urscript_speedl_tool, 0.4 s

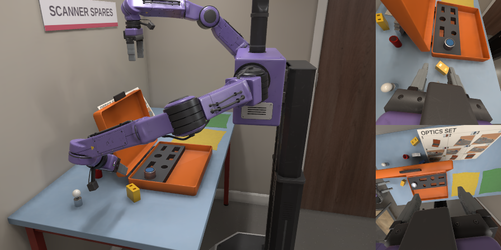R -239 157 1284, 0 100 0, 20 0 98, 94. L -268 504 871, 24 69 68, 94 0 -33, 50. Base. Camera 1453, -1 36 93, 100 2 0

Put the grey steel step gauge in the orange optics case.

speedl(in_tool([0.000, 0.000, 0.000, 0.00, 0.00, 0.00]), a=5) # right
rq_move(0) # right
speedl(in_tool([0.000, 0.001, 0.001, 0.00, 0.00, 0.00]), a=5) # left
rq_move(120) # left
set_base([0.267, -0.004, -0.069])
